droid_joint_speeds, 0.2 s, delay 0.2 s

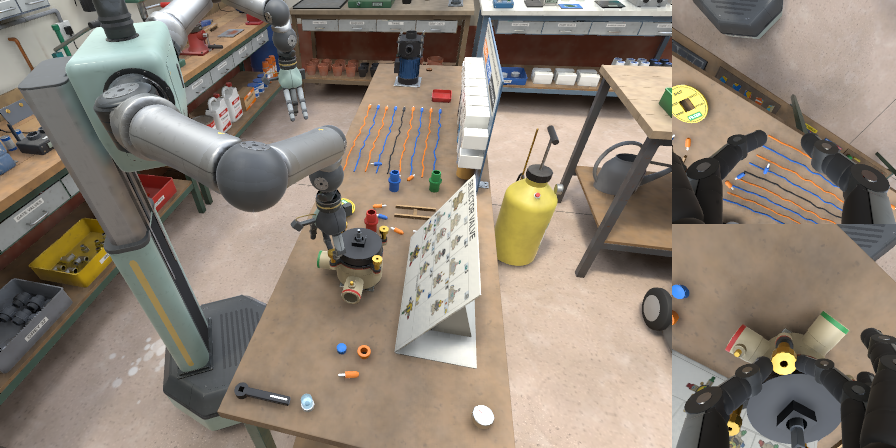R joints 96 61 -114 120 -72 -7 47, 423 -310 159, 1 0 -100, -17 99 0, 20, tips 0 -20 144, 23 78 145, 0 18 146, -23 80 144. L joints 122 56 -122 120 -77 12 61, 455 302 285, 0 1 -100, -1 100 1, 32, tips 0 26 145, 23 -103 129, 0 -24 147, -23 -100 131. Torso joints 819. Base. Camera 270 -1000 857, 18 74 -65, 96 -27 -5

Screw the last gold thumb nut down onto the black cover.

[0.03, -0.01, -0.04, 0.03, 0.02, -0.02, 0.97, 0.95, 0.000, -0.088, 0.035, 0.000, 0.000, 0.000, 0.000, 0.122, 0.064, 0.000, 0.004, -0.005, -0.01, 0.00, 0.01, 0.00, 0.00, -0.01, -0.01, 0.74, 0.000, 0.000, 0.000, 0.000, 0.000, 0.000, 0.000, 0.000, 0.000, 0.000, 0.000, 0.000, 0.003, 0.000, 0.000, 0.00]
